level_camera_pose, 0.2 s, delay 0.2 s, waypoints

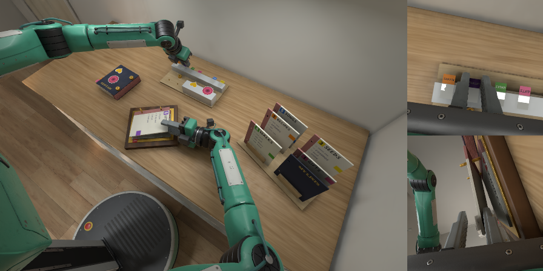R -156 594 375, -92 8 37, 1 98 -17, 24. L -102 610 730, 24 91 35, 83 -1 -55, 18. Base. Camera 659, -2 87 49, 100 3 0
R461649344408508537501598483024 L475653433524591535583499445018 B500500500

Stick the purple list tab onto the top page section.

R461648344407506537500598482045 L475653432524591534583499445016
